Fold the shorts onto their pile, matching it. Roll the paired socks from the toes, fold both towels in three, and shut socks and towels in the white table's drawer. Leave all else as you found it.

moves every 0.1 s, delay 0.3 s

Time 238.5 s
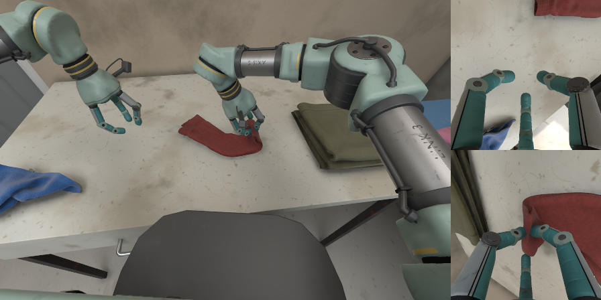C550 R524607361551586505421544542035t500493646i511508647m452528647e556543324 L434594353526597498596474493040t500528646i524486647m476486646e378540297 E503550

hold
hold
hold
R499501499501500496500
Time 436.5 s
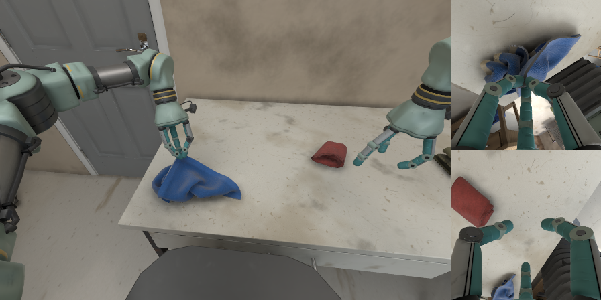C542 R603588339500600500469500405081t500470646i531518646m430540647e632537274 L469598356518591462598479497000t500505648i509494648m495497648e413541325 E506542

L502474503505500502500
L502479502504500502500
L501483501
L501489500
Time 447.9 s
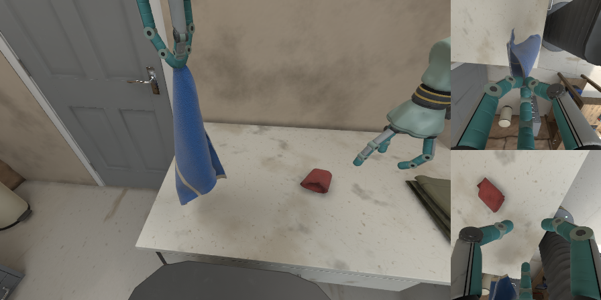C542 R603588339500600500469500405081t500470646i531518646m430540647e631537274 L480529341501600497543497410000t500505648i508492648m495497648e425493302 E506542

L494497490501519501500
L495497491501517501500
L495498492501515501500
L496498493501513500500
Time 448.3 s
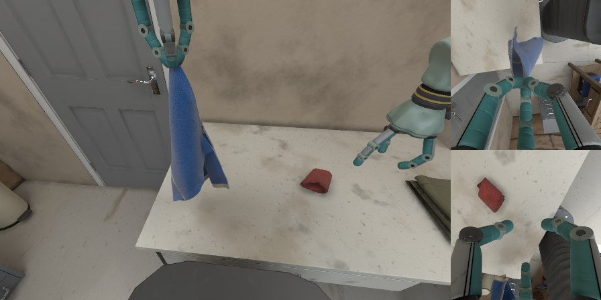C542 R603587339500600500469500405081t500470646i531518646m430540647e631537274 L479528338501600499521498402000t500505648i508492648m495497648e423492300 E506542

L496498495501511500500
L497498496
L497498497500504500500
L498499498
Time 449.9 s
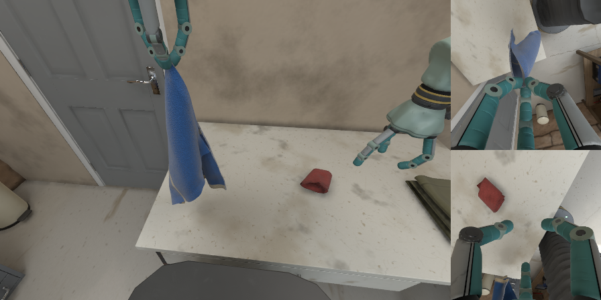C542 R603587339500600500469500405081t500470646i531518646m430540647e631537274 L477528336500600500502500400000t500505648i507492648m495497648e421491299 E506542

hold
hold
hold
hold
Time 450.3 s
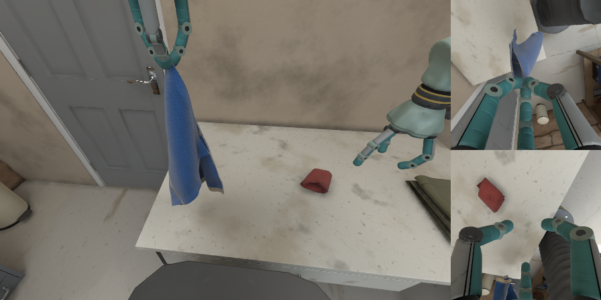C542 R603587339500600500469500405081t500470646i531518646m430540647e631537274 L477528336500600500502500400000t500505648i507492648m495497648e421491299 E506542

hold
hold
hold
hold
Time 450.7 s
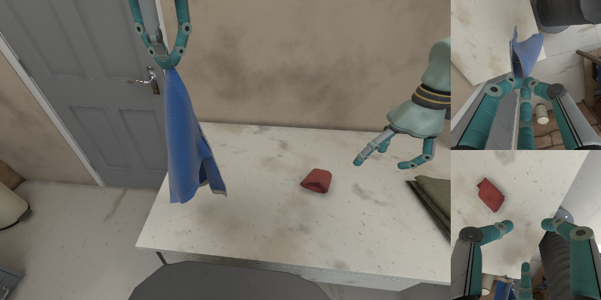C542 R603587339500600500469500405081t500470646i531518646m430540647e631537274 L477528336500600500502500400000t500505648i507492648m495497648e421491299 E506542

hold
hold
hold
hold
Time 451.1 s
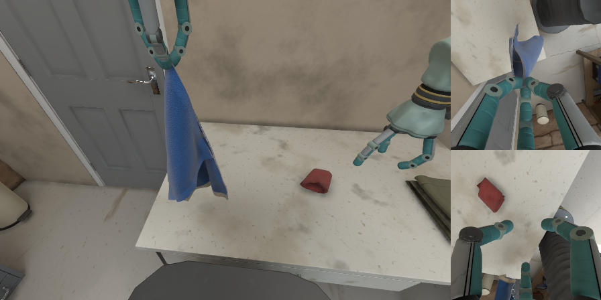C542 R603587339500600500469500405081t500470646i531518646m430540647e631537274 L477528336500600500502500400000t500505648i507492648m495497648e421491299 E506542

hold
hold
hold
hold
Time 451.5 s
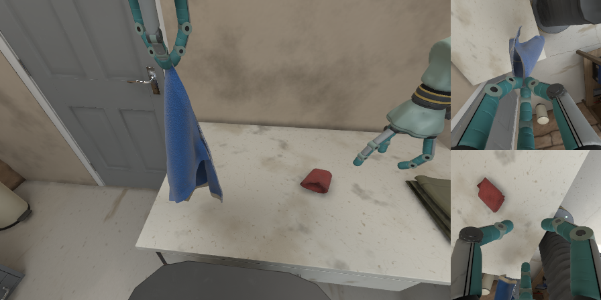C542 R603587339500600500469500405081t500470646i531518646m430540647e631537274 L477528336500600500502500400000t500505648i507492648m495497648e421491299 E506542

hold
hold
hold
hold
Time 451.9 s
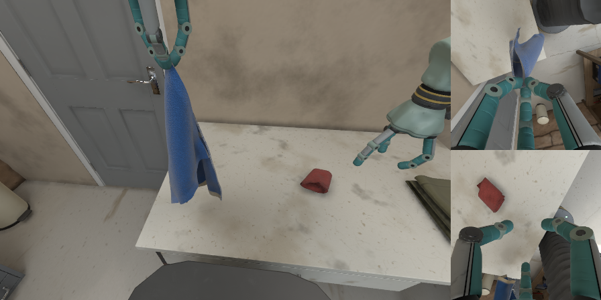C542 R603587339500600500469500405081t500470646i531518646m430540647e631537274 L477528336500600500502500400000t500505648i507492648m495497648e421491299 E506542

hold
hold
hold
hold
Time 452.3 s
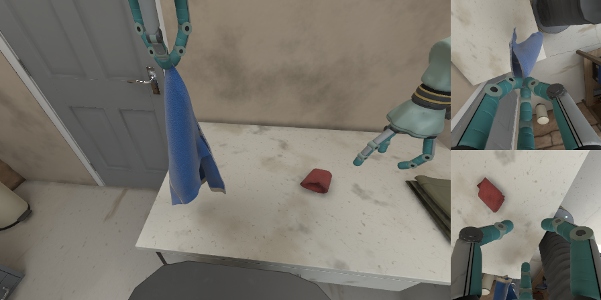C542 R603587339500600500469500405081t500470646i531518646m430540647e631537274 L477528336500600500502500400000t500505648i507492648m495497648e421491299 E506542

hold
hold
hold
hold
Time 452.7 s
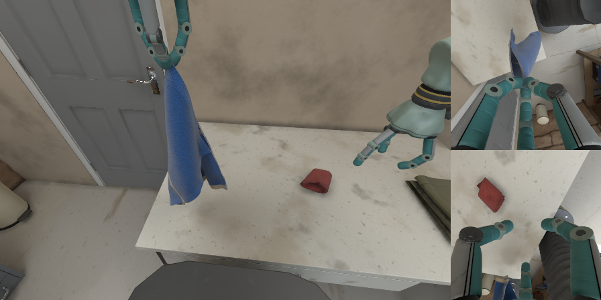C542 R603587339500600500469500405081t500470646i531518646m430540647e631537274 L477528336500600500502500400000t500505648i507492648m495497648e421491299 E506542

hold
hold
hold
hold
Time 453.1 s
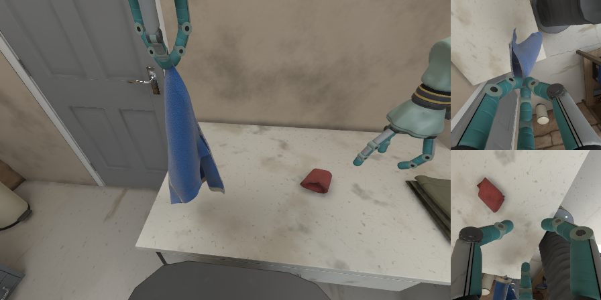C542 R603587339500600500469500405081t500470646i531518646m430540647e631537274 L477528336500600500502500400000t500505648i507492648m495497648e421491299 E506542

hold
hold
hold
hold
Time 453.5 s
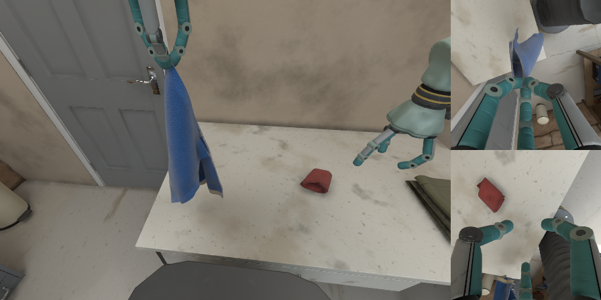C542 R603587339500600500469500405081t500470646i531518646m430540647e631537274 L477528336500600500502500400000t500505648i507492648m495497648e421491299 E506542

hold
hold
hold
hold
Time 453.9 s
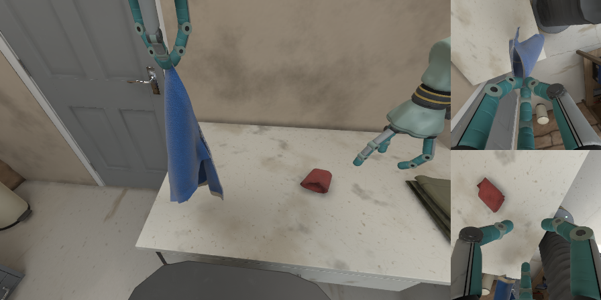C542 R603587339500600500469500405081t500470646i531518646m430540647e631537274 L477528336500600500502500400000t500505648i507492648m495497648e421491299 E506542

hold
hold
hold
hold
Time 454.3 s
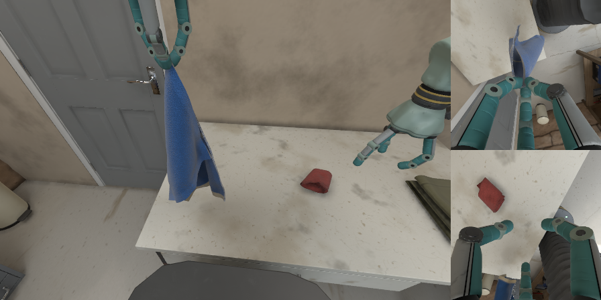C542 R603587339500600500469500405081t500470646i531518646m430540647e631537274 L477528336500600500502500400000t500505648i507492648m495497648e421491299 E506542

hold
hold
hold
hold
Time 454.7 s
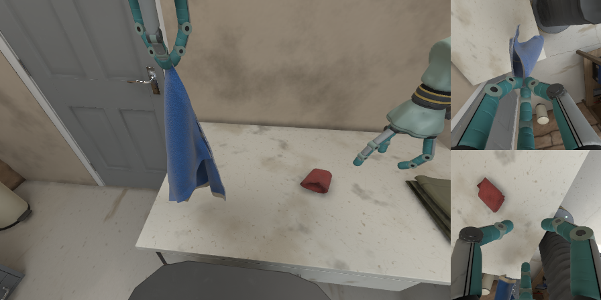C542 R603587339500600500469500405081t500470646i531518646m430540647e631537274 L477528336500600500502500400000t500505648i507492648m495497648e421491299 E506542

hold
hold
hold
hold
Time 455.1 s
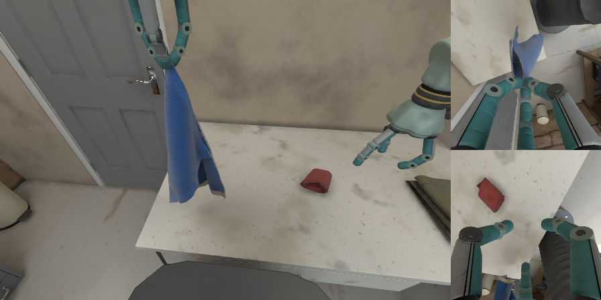C542 R603587339500600500469500405081t500470646i531518646m430540647e631537274 L477528336500600500502500400000t500505648i507492648m495497648e421491299 E506542

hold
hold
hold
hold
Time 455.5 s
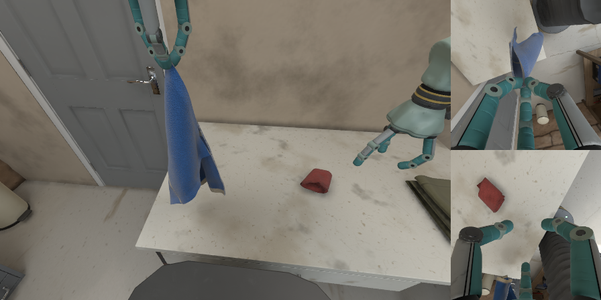C542 R603587339500600500469500405081t500470646i531518646m430540647e631537274 L477528336500600500502500400000t500505648i507492648m495497648e421491299 E506542

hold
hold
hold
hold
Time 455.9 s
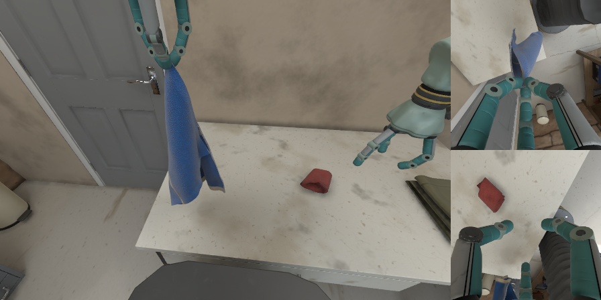C542 R603587339500600500469500405081t500470646i531518646m430540647e631537274 L477528336500600500502500400000t500505648i507492648m495497648e421491299 E506542

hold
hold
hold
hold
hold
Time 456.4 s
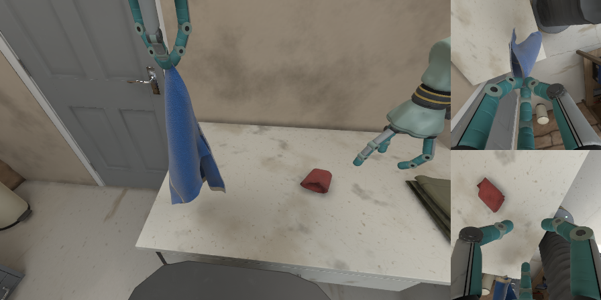C542 R603587339500600500469500405081t500470646i531518646m430540647e631537274 L477528336500600500502500400000t500505648i507492648m495497648e421491299 E506542

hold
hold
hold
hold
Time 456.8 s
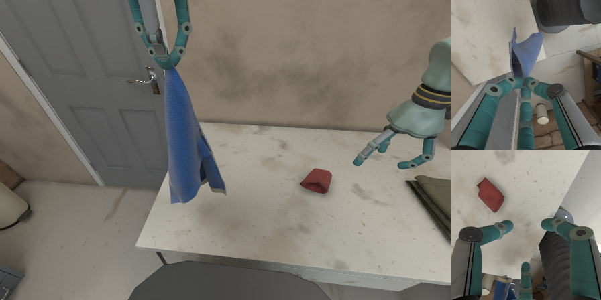C542 R603587339500600500469500405081t500470646i531518646m430540647e631537274 L477528336500600500502500400000t500505648i507492648m495497648e421491299 E506542

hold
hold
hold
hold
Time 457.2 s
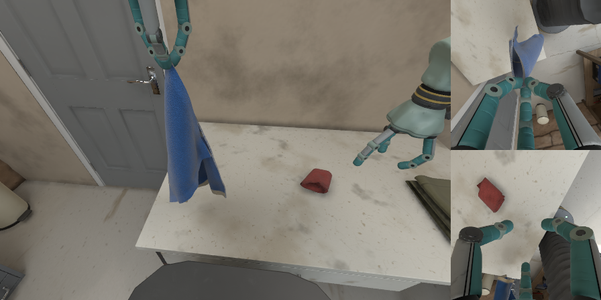C542 R603587339500600500469500405081t500470646i531518646m430540647e631537274 L477528336500600500502500400000t500505648i507492648m495497648e421491299 E506542

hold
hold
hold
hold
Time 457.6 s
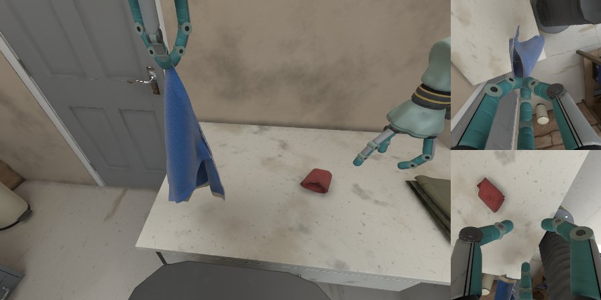C542 R603587339500600500469500405081t500470646i531518646m430540647e631537274 L477528336500600500502500400000t500505648i507492648m495497648e421491299 E506542

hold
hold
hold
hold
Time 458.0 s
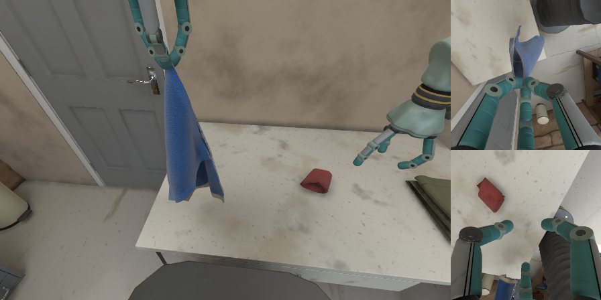C542 R603587339500600500469500405081t500470646i531518646m430540647e631537274 L477528336500600500502500400000t500505648i507492648m495497648e421491299 E506542

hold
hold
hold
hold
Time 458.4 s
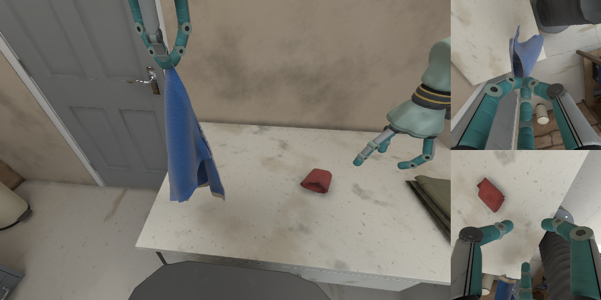C542 R603587339500600500469500405081t500470646i531518646m430540647e631537274 L477528336500600500502500400000t500505648i507492648m495497648e421491299 E506542

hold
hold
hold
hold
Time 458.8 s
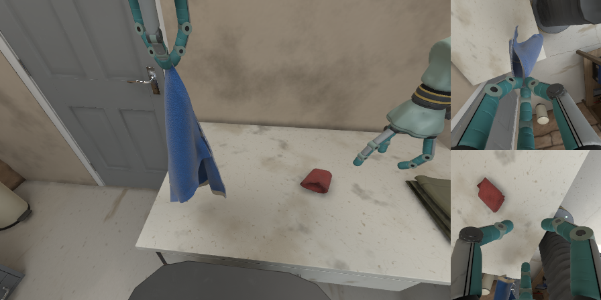C542 R603587339500600500469500405081t500470646i531518646m430540647e631537274 L477528336500600500502500400000t500505648i507492648m495497648e421491299 E506542

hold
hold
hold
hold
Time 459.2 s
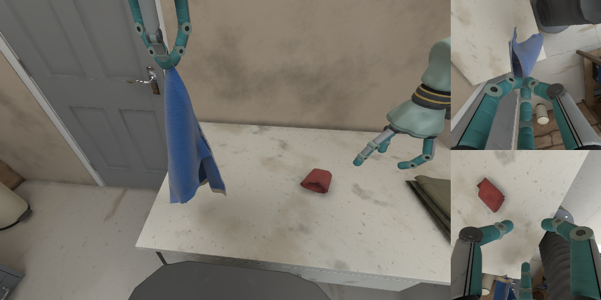C542 R603587339500600500469500405081t500470646i531518646m430540647e631537274 L477528336500600500502500400000t500505648i507492648m495497648e421491299 E506542

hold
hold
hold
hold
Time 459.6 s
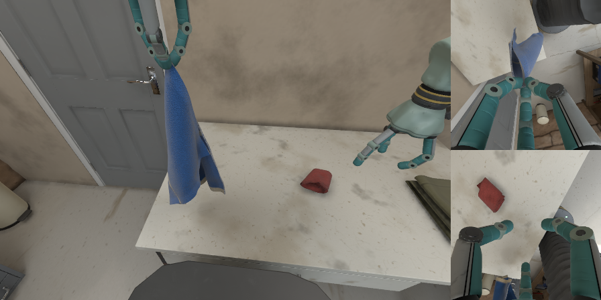C542 R603587339500600500469500405081t500470646i531518646m430540647e631537274 L477528336500600500502500400000t500505648i507492648m495497648e421491299 E506542

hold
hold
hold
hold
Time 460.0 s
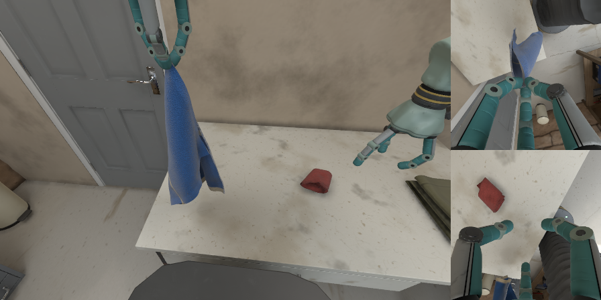C542 R603587339500600500469500405081t500470646i531518646m430540647e631537274 L477528336500600500502500400000t500505648i507492648m495497648e421491299 E506542

R491501497502498501500t500487500i507504500m507496500 L499501499
R484505494504496503500m511494500 L499503499
R474509492506493505500m510494500 L499506498
R468512490508492507500t500497500m510495499 L499508498
R462515488510490509500m510494500 L498510498
R458517487511489510500m510494500 L498512499
R455519486512488511500m511494500 L498514499
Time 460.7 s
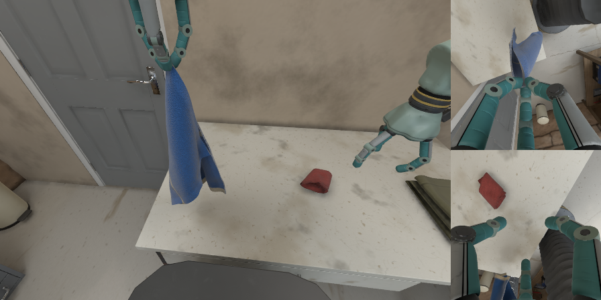C542 R598590338497600504473503404086t500457646i537521646m441534647e633540273 L477529336500600500502500400000t500505648i507492648m495497648e421492300 E506542

R452520486513487511500m511494500 L499514499
R450521487513487512500m511494500 L499514498
R450522487513486512500t500506499i492496499m506497500 L499514498
R450521487513486512500t500500501i500500501m502499500 L499514498
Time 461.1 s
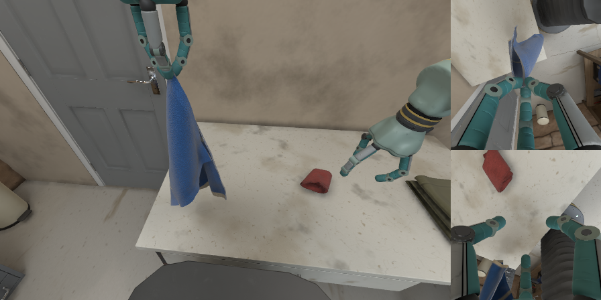C542 R586595335486598514484512402077t500457646i537521646m454526646e636547270 L477533336500600500502500400000t500505648i507492648m495497648e419494301 E506542

R452521488513486512500t500499500m502499500 L499514499
R454520490513487512500 L499512499
R457519491513487512500t500499500i502501500 L498511499
R459518493512488511500e500519501 L498508499
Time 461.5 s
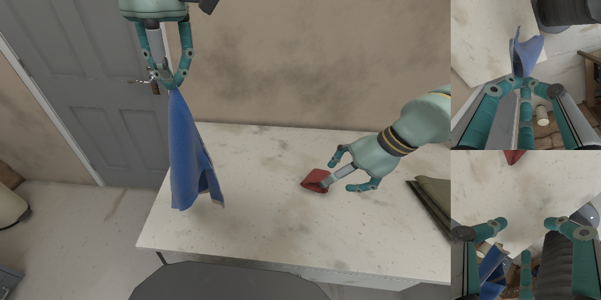C542 R570602332472593525496525403068t500459647i535520646m461523647e637554268 L477538336500600500502500400000t500505648i507492648m495497648e417497303 E506542

R461518494512488511500e497520503 L499506499
R462518495512488510500
R462518495512487511500
R462518495513487511500 L499500498
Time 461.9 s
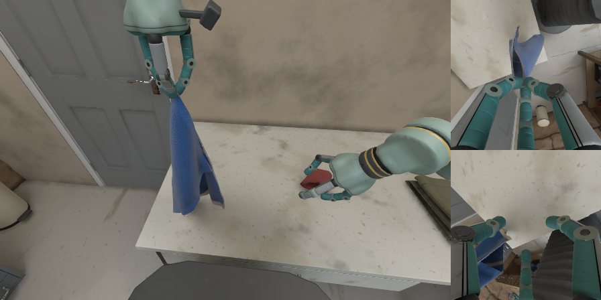C542 R557608330458585532505537407070t500457647i537521647m463522647e637561268 L477542336500600500502500400000t500505648i507492648m495497648e416499304 E506542

R462519495513487511500
R462519496513487511500
R462518497512487511500
R464518497512488511500 L499499499
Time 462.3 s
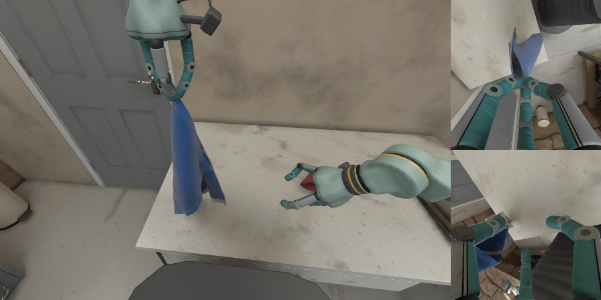C542 R545614329444575536513550414070t500457647i537522647m463522647e636569269 L477543336500600500502500400000t500505648i507492648m495497648e416499305 E506542

R466517497512488510500
R468516497511489509500
R471514498510490509500
R474513498509491508500e489517509
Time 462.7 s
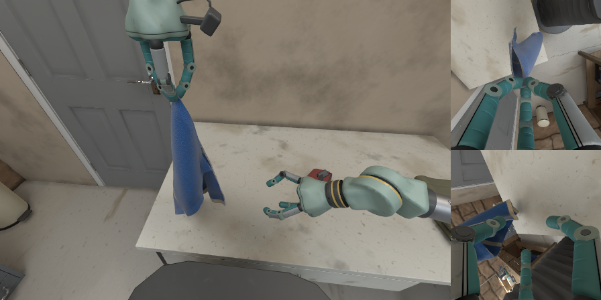C542 R533620328431563536518562424070t500457647i537522647m463522647e633578271 L477543336500600500502500400000t500505648i507492648m495497648e416499305 E506542

R478511499508492507500
R482509499507494506500
R486506499505495504500
R490504499
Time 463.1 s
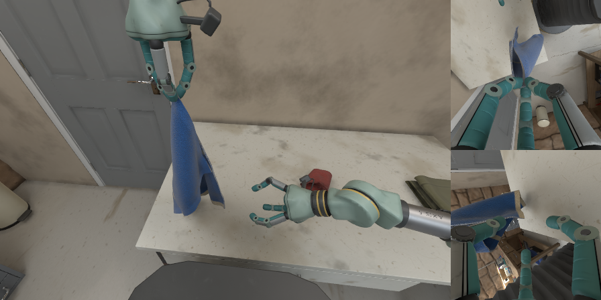C542 R524625328422553534519572433070t500457647i537522647m463522647e630584274 L477543336500600500502500400000t500505648i507492648m495497648e416499305 E506542

hold
hold
hold
hold
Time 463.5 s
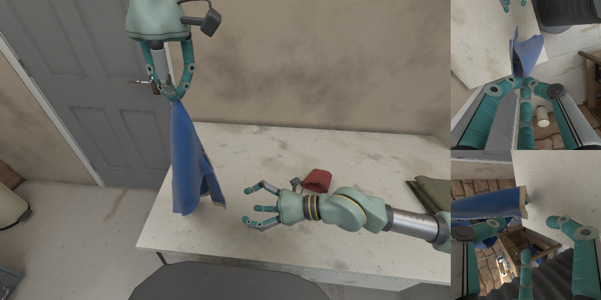C542 R520627328418547532520576438070t500457647i537522647m463522647e628587275 L477543336500600500502500400000t500505648i507492648m495497648e416499305 E506542

hold
hold
R498498498
hold
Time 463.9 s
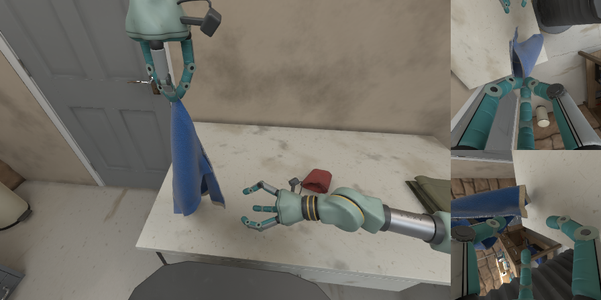C542 R520627328418547532520576438070t500457647i537522647m463522647e628587275 L477543336500600500502500400000t500505648i507492648m495497648e416499305 E506542

hold
hold
hold
R499499499
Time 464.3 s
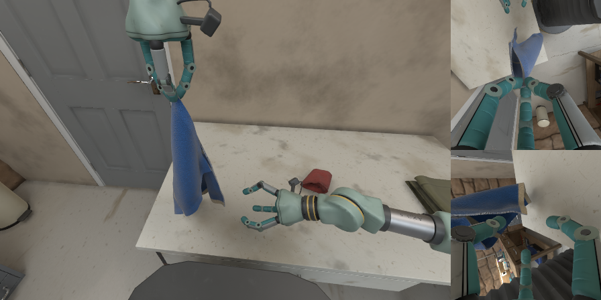C542 R519627328418547532520576438070t500457647i537522647m463522647e628587275 L477543336500600500502500400000t500505648i507492648m495497648e416499305 E506542

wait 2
R496500500t500505500i495497500m504497500
R493501502501502500500
R489503503t500505500m504497500
R486504505500503500500t500503499i496498499m503498499
